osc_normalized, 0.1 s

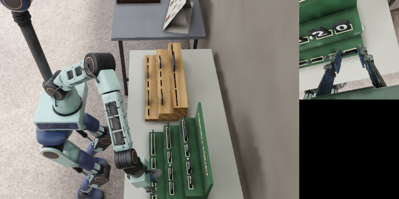R 456 -415 137, 35 0 -94, 1 -100 0, 43. Base. Camera 447 -860 1310, 0 61 -79, 100 -1 -1

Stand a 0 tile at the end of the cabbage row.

[0.001, -0.001, -0.006, 0.000, 0.000, 0.000, 0.47, 0.000, 0.000, 0.000]
